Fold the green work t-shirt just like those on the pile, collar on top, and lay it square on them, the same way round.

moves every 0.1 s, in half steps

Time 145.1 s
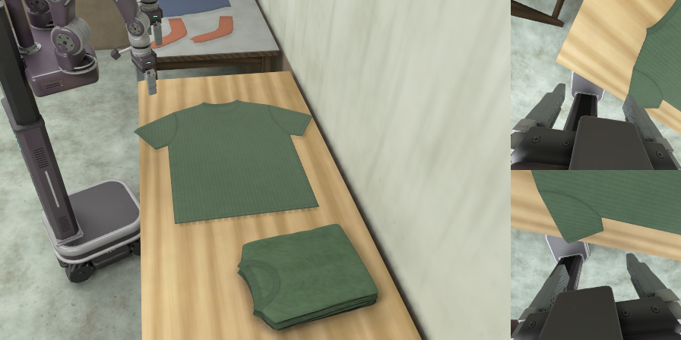C541 R411717607500600500555499416094e375600611 L402716698500600500555500417094e350613695

R498498501 L498498501
B500498499
B501491495
B501482490
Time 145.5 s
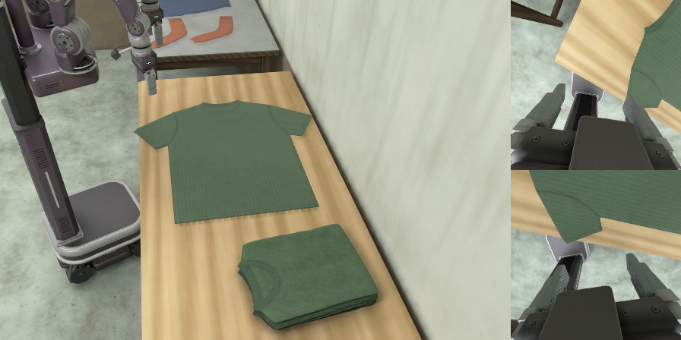C541 R411717605501600499554499416094e376600610 L404716696501600499554499416094e351613694

B502473486
R502502492 B502465482
B503457478
B503451474
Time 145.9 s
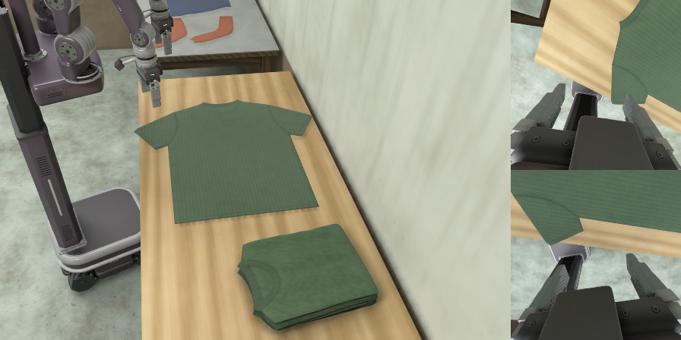C541 R419717585500600499549499413094e383600594 L417716676500600500549500413094e363613680

B503446471
B503442469
B503438468
L496498498 B503436467
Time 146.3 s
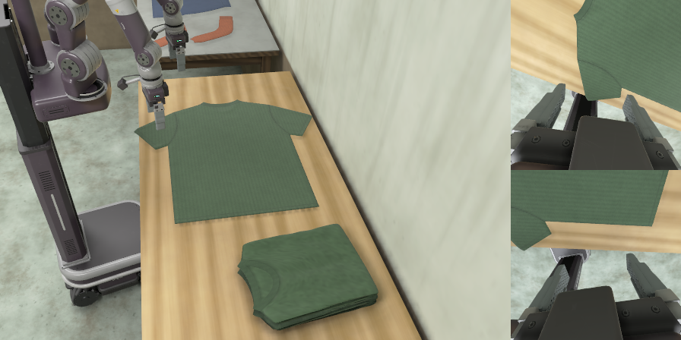C541 R428717553500600500540499408094e392600567 L435716644500600500540500409094e381613654

B503436466
B503436466
B503437467
B504440468
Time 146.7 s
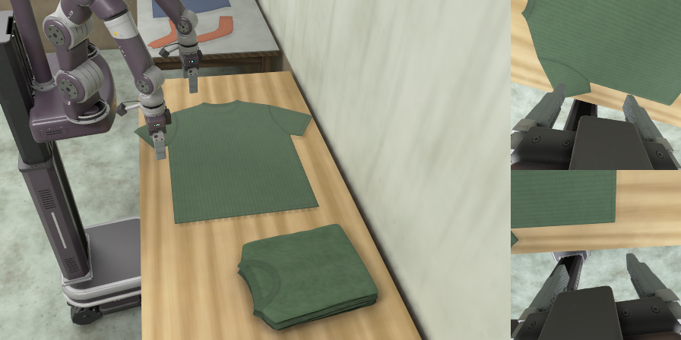C541 R434717518500600500530500405094e400600535 L450716608500600500531500405094e398613623

B503445471
B503450474
B503457477
B502464480
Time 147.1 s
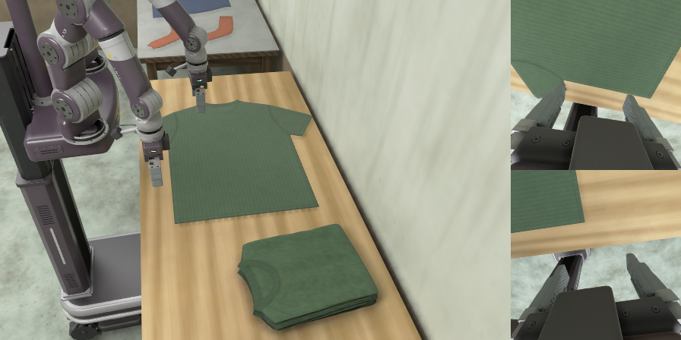C541 R437717491500600500523500403094e404600510 L460716580500600500523500403094e409613598

B501471484
B501480489
B501489494
hold
